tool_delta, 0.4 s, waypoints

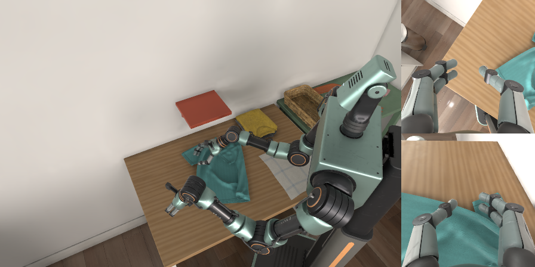R -48 1205 937, -74 67 -9, -26 -16 95, 39, tips 0 -29 146, 12 28 147, -12 28 147. L -138 1079 599, -37 90 24, 55 0 84, 40, tips 0 29 146, 12 -28 146, -12 -28 147. Base. Camera 1297, -2 74 68, 100 3 0

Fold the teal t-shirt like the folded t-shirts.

R495529518489493513499t500500500i500500500m500499500 L483565553482501552499t500500500i500500500m500500500 B500500500
